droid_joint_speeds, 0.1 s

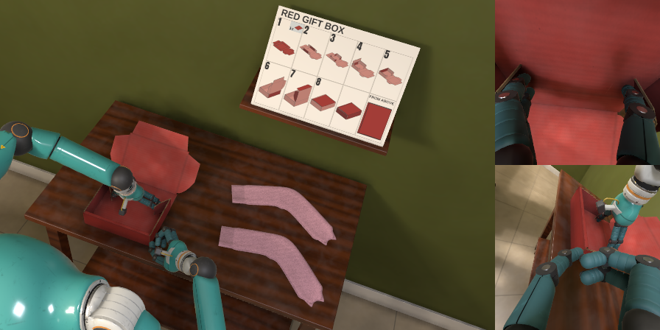R joints 12 50 1 129 86 -56 7, 399 -162 84, 36 80 -48, 80 0 60, 0, tips 0 0 146, 12 11 108, -12 11 108. L joints 111 29 -100 85 68 -63 6, 570 -16 18, 39 2 -92, -11 99 -3, 126, tips 0 76 145, 12 -76 146, -12 -74 147. Torso joints 418. Base. Camera -387 -546 1455, 66 12 -74, 32 -94 13

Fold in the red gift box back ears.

[0.27, 0.07, 0.07, -0.47, 0.53, -0.23, 0.27, 1.00, 0.000, 0.000, 0.000, 0.000, 0.000, 0.000, 0.000, 0.000, 0.000, 0.00, 0.00, 0.00, 0.00, 0.00, 0.00, 0.00, 0.06, 0.000, 0.000, 0.000, 0.000, 0.011, 0.006, 0.000, 0.000, 0.000, 0.000, 0.000, 0.000, 0.00]
